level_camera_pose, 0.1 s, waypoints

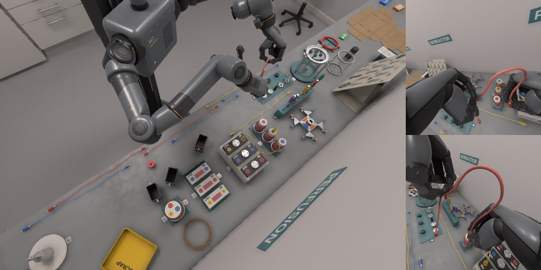R 253 649 496, 13 92 37, 95 -1 -30, 0, tips 14 41 122, 25 60 126, 6 47 120, -14 43 56. L 295 581 580, -9 96 -25, -98 -4 19, 0, tips 17 -38 108, 24 -50 110, 6 -44 65, -13 -42 58. Base. Camera 1780, 5 92 40, 100 -6 0
R563662374513592537595499470000t500500500i500500500m500500500r500500500 L574645395491596475402496519000t500500500i500500500m500500500r500500500 B500500500

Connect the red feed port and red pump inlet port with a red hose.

R563644372512592537596499471000t512544471i497466482m500485490 L574648395486592464402493520000t500496498i499504497r500502501
